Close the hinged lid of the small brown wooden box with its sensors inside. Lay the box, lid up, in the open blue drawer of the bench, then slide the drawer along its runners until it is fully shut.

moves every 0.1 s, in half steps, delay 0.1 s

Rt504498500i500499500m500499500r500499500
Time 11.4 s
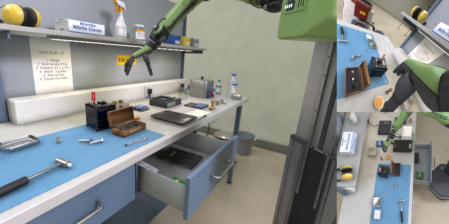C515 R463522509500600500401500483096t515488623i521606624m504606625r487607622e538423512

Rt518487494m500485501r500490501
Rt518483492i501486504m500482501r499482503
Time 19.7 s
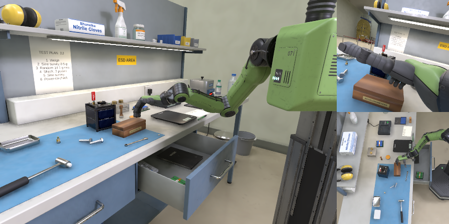C515 R467570476451587489424464555041t623505534i521561626m504561625r487562621e574559498

R504516496505500491500
R501514499501500496500r501495500
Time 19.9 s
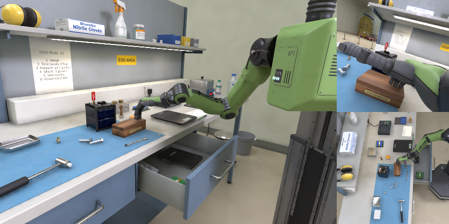C515 R468570475454589492423465553041t623505534i521561626m504561625r487565622e573560497

Rm500499500r501490499
Rr501489499
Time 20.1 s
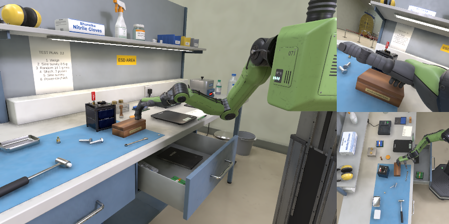C515 R468570475455589493422465552041t623505534i521561626m504561625r487565622e573560497

R499512501t496495517i500516501m499515501r500507500
R497508509503504494500t480488548i500531500m500530500r500536497
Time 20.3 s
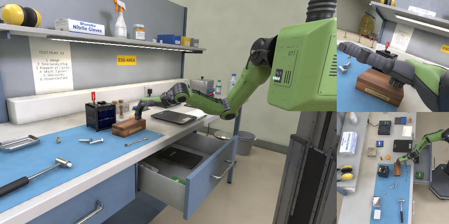C515 R468570475455589493422465552041t623505534i521561626m504561626r488564623e573560497

R496500516510504490500t455484569i500538499m500536500r500544496
R489490523515504487500t426489568r500532497
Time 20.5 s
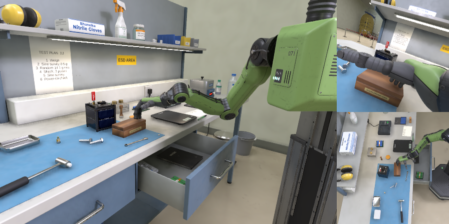C515 R468571476456590494422465552061t618499552i521575627m504574627r488573623e573560497

R488486527519506483500t412500546m500514499r500511499
R486496526515506481500i500503500r500499501
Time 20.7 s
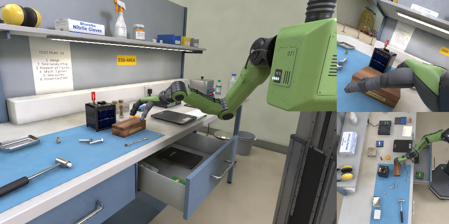C515 R467570480462593502421467551096t566486612i521600625m504598626r488605620e567560495

R485510522511504483500t464506506r500497501
R483524517507502484500t490502501r500497501
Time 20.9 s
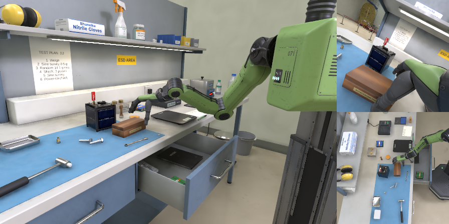C515 R466570482469595508420470551095t522491624i521602625m504601625r488604621e564560493

R483534514503502486500t496501500
R487532504500502486500
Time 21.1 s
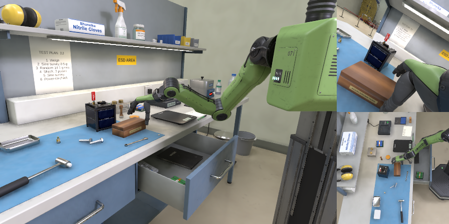C515 R464573484475596509418474551094t516492624i521601626m504601625r488602621e562561491

R491524492498502487500
R494512477497500486500
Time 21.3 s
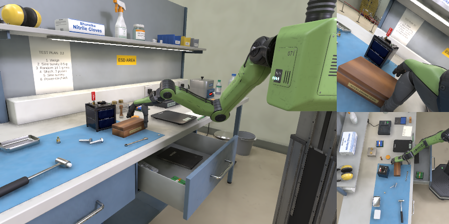C515 R463576484480598509417478552093t515493624i521601626m504601625r488602622e559562488

R491504469495500485500
R484502465493500487500
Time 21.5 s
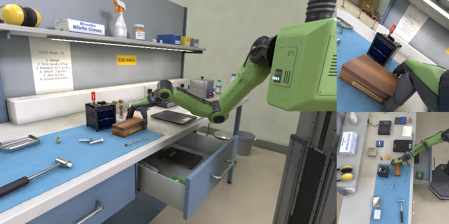C515 R463577481485599508416483552093t515493624i521601626m504601625r488602622e556562483

R480504466491500492500
R481506471491500495500
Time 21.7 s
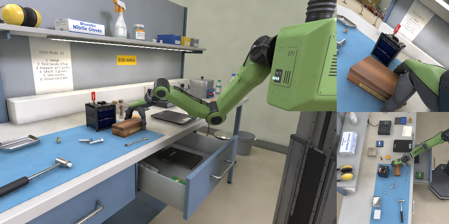C515 R461578478490599505415489552093t515493624i521601626m504601625r488602622e552563479

R483506475491500497500
R485504478493500499500
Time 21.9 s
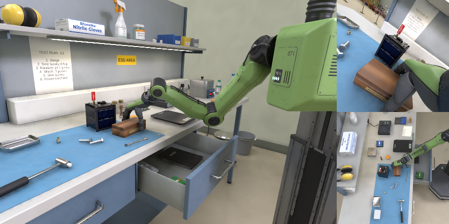C515 R459579475491600501415492553093t515493624i521601626m504601625r488602622e550563476

R488504480493502499500
R493502487
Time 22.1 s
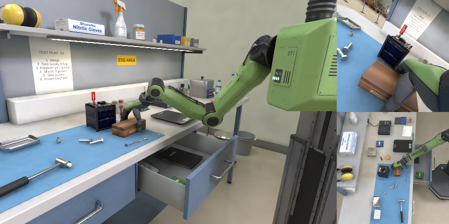C515 R458579472492600499415494553093t515493624i521601626m504601625r488602622e548563474

hold
hold
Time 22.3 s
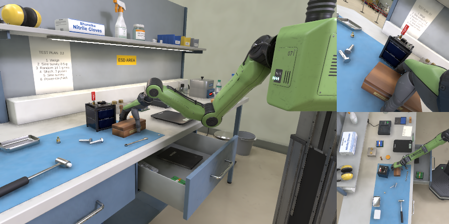C515 R457579471492600498416495554093t515493624i521601626m504601625r488602622e548563474

hold
Rt500506500i500496500m500495500r500495500
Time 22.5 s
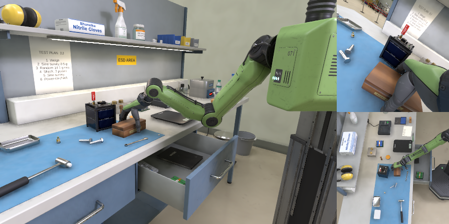C515 R457579471492600497416495554093t515493624i521601626m504601625r488602622e548563474

hold
Rr500495500
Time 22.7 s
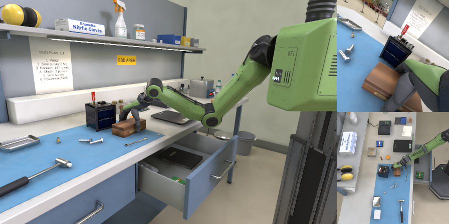C515 R457579471492600497416495554085t515498624i521597626m504597625r488598622e548563474

Rt500505500i500497500m500495500r500495500
Rt500505500i500497500m500495500r500495500
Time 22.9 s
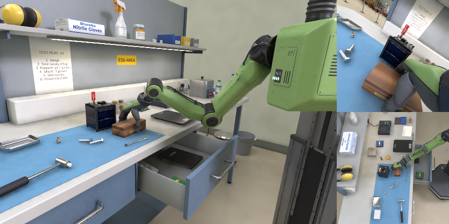C515 R457579471492600497416495554083t515499624i521597626m504596625r488596622e548563474

Rt500506500i500497500m500495500r500495500
Rt500505500i500497500m500495500r500495500
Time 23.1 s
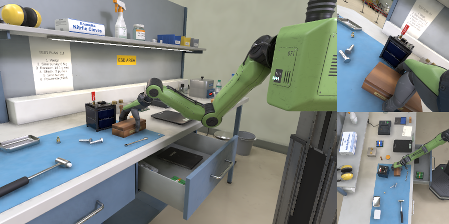C515 R457579471492600497416495554075t515503624i521594626m504592625r488592622e548563474

Rt500505500i500497500m500495500r500495500
Rt500505500i500497500m500495500r500495500
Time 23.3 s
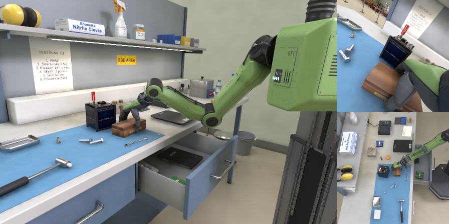C515 R457579471492600497416495554070t515506624i521592626m504589625r488589622e548563474

Rt500501500i500497500m500500499r499500500
Rt499500500i500497500m500501500r500501500
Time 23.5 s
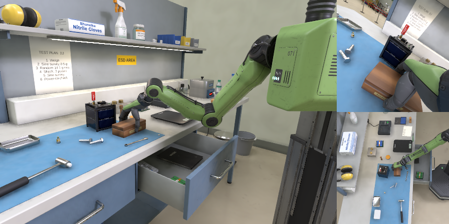C515 R457579471492600497416495553069t515506624i521590626m504589625r487589622e548563474

Ri500497500
Ri500497499
Rt500501500i500501500
Rt501518499i500493500m500495499r500498500
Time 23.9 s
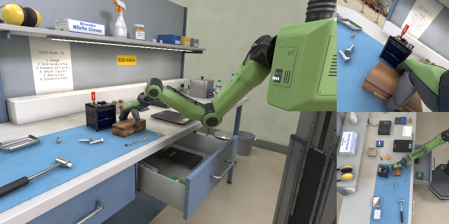C515 R457579471492600497416495554069t515505624i521589625m504590625r488589622e548563474

Rt502534495i499484500m500490499r500496500
Rt503544490i499476498m500486498r500493500
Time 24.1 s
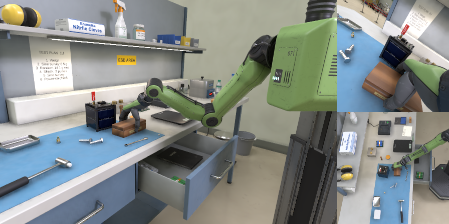C515 R457579471492600497416495554065t515509624i521589626m504589625r488589622e548563474

Ri499475498
Rt503543489i500473497m501484498r500493500
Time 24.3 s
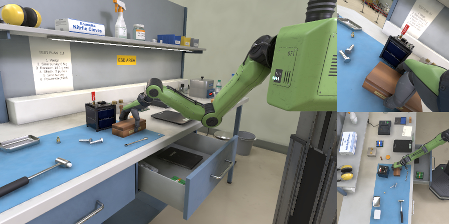C515 R457579471492600497416495553064t515510624i520588626m504589625r487589622e548563474

hold
hold
hold
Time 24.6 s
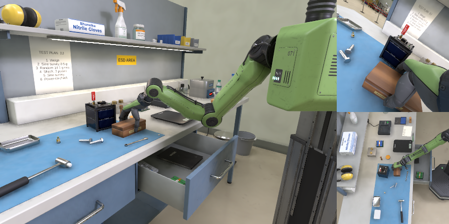C515 R457579471492600497416495554064t516509625i521588626m504588625r487588622e548563474

hold
R500496500
R500484500e500484500
R500466500t501544488m500485498e500466500
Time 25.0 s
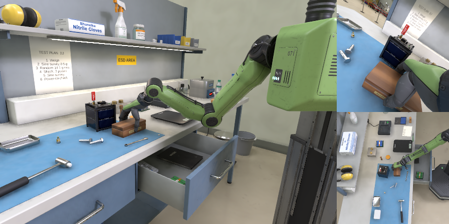C515 R457578471493600497416495554064t516509625i521588626m504588625r487588622e548562474

R500450500e499456501
R503444500e496454501
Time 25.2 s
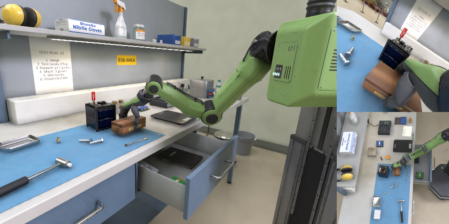C515 R457573471492600497416495554063t516509625i521588626m504588625r487588622e548557474

R501446501e496456501
R500456500e497458500
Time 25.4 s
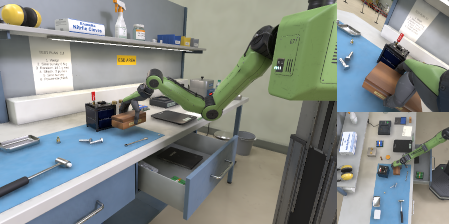C515 R457567471492600498416495554063t516509625i521588626m504588625r487588622e547552474

R500460500e499460499
R500466500e501460499
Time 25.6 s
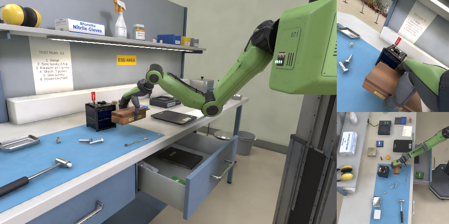C515 R457563471492600498416495554063t516509625i521588626m504588625r487588622e547548474

R500478500e504468499
R501492499
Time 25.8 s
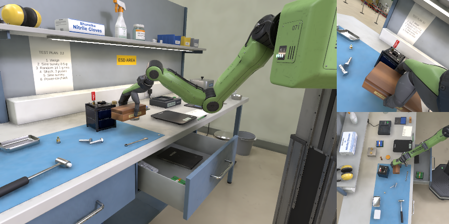C515 R457560471492600498416495554063t516509625i521588626m504588625r487588622e548544474

hold
hold
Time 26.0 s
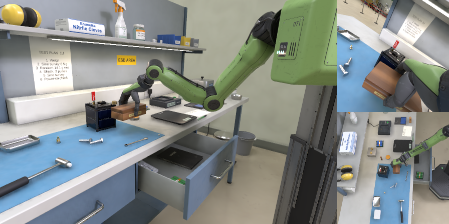C515 R457561471492600497416495554063t516509625i521588626m504588625r487588622e548544474

hold
R504498499
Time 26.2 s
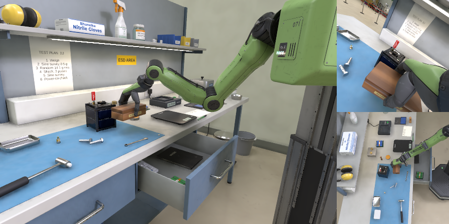C515 R457561471492600497416495554063t516509625i521588626m504588625r487588622e548544474

R524504495500500497500
R549512492500502497500t500544488r501493500
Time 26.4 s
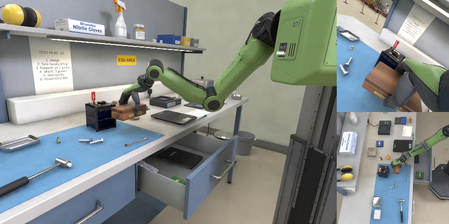C515 R459561471493600498416495554063t516509625i521588626m504588625r487588622e549545474

R576518487499502496500
R596522484499502496500
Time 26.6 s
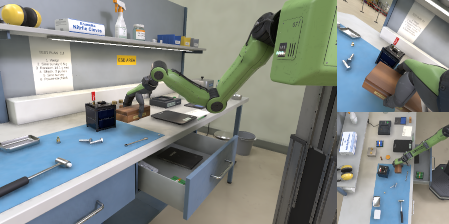C515 R467563470494600497416497554064t515509625i521588626m504588625r488588622e555547476

R606522485
R607524487500500497500
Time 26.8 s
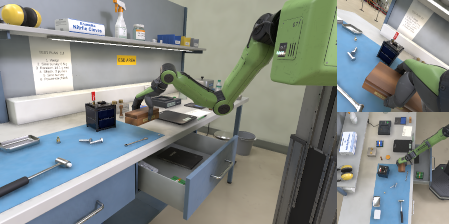C515 R478566468495600497416497555064t515509625i521588626m504588625r488588622e565550479

R609524488500496497500
R610522489500492500500
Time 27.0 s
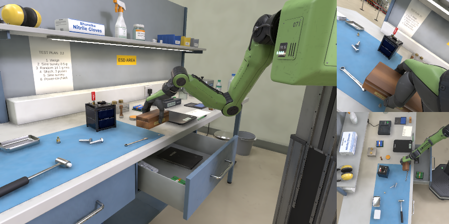C515 R490569467495600497416498554064t515509625i521588626m504588625r488588622e575551482

R610520492501488501500
R607516495503482503500
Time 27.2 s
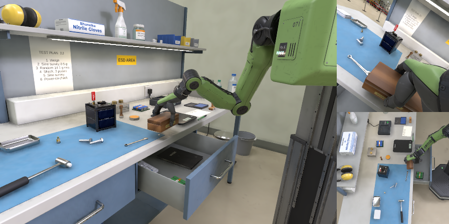C515 R501571466495600498414496550063t514509625i521588626m504588625r488588622e588549488

R596512498503476506500
R581508503503470508500
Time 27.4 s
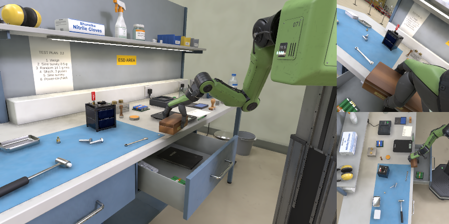C515 R512572466492600498410494542063t514509625i521588626m504588625r488588622e599543496

R564504503502466507500
R548502502501464504500
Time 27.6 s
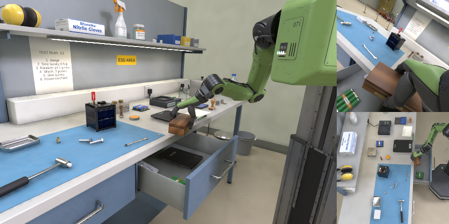C515 R519572467489599498405491531063t514509625i521588626m504588625r488588622e606532507

R537502499500462500500
R530502498500462497500
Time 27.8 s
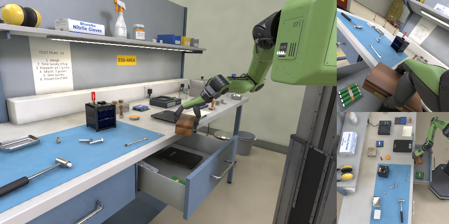C515 R523573467489599497402490517063t514509625i521588626m504588625r488588622e605520517

R523498494500462494500
R518498490500464492500
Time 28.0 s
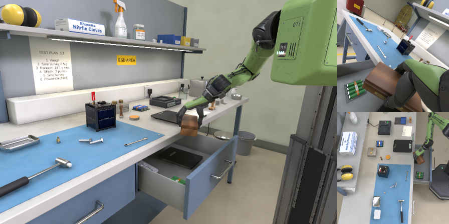C515 R525573467491599496401491506063t514509625i521588626m504588625r488588622e603514521

R514498486500464492500
R508498483501464493500
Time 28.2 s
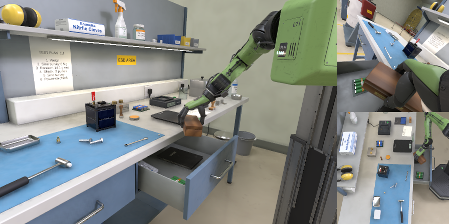C515 R527573465494600495400494492063t514509625i521588626m504588625r488588622e595502527

R504496482501462496500
R502496480501462496500
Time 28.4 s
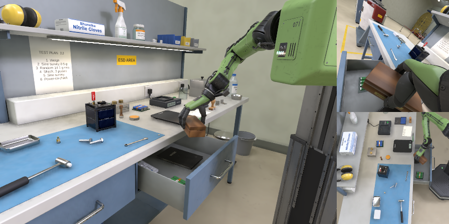C515 R528573463498600495403497475063t514509625i521588626m504588625r488588622e584490530

R502498480500464497500
R500498480501464499500
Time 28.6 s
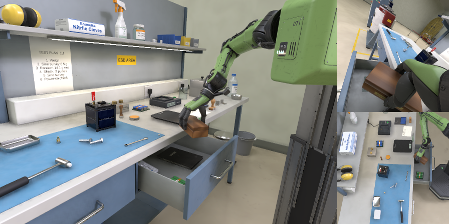C515 R528572461500600495406498465063t514509625i521588626m504588625r488588622e580487530

R500498483503462500500
R498500484500462500500
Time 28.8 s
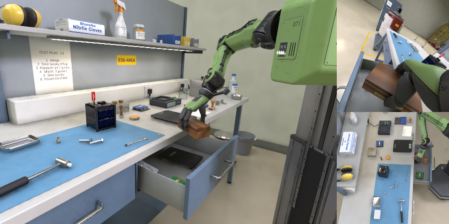C515 R528572459501600496414498449063t514509625i521588626m504588625r488588622e571481530

R498500487500462500500
R500502492501464501500
